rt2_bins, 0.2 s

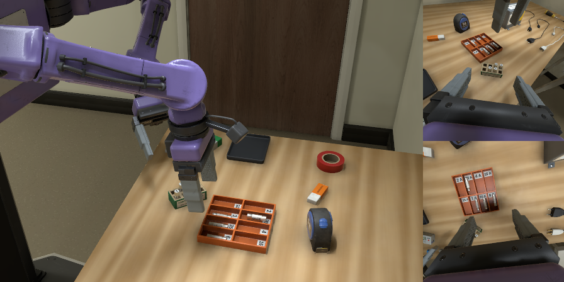R 590 -49 918, 14 2 -99, 14 -99 0, 80. L 457 91 891, 63 -56 -54, -66 -75 0, 94. Camera 877 -688 1486, -32 77 -55, 93 38 -1

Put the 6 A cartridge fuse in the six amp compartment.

1 128 128 128 128 128 128 39 128 128 128 128 128 128 0
